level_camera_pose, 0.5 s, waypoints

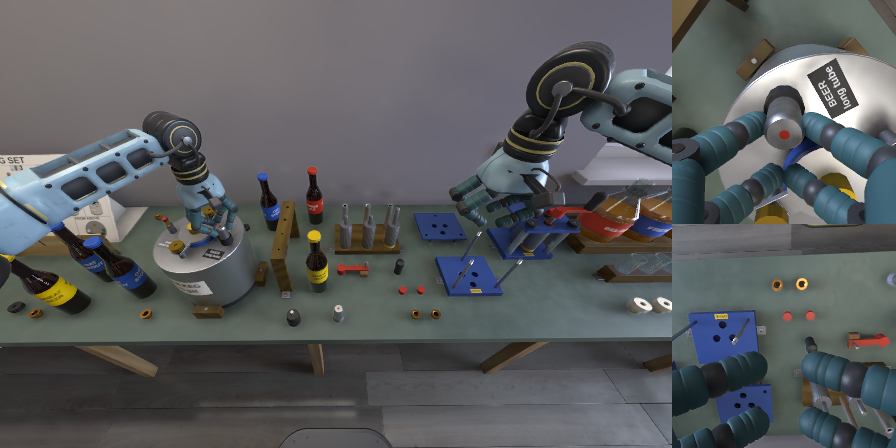R 260 296 301, 0 100 0, -100 0 2, 16, tips 18 -16 109, 19 17 109, -19 16 109, -19 -16 109. L -283 404 400, 0 100 0, -72 0 -69, 17, tips 18 17 131, 19 -17 131, -19 -7 128, -19 7 128. Base. Head 0 45. Camera 1368, 0 71 70, 100 0 0
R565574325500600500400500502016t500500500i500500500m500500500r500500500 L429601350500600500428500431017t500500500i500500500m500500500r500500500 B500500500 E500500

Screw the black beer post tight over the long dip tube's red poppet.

R565574325500600500400500502017r500500499 L432601351500600500402500478002t500488496i500517493m500506497r500494497
